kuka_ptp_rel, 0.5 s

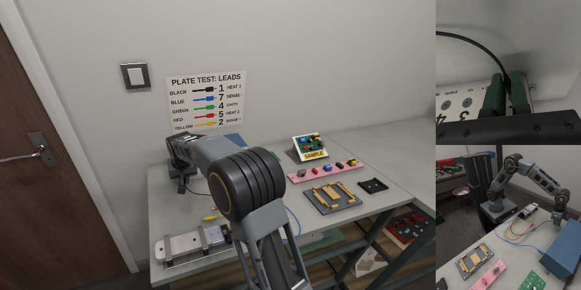R joints -16 30 86 -4 51 14, 588 141 59, 23 1 -97, -7 100 0, 12. Torso joints 389. Base. Camera 26 146 586, 80 -19 -56, -24 -97 0

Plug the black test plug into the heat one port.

PTP_REL {A1 0.32, A2 3.38, A3 -5.33, A4 0.25, A5 2.06, A6 -1.02}
GRIP(0.0)
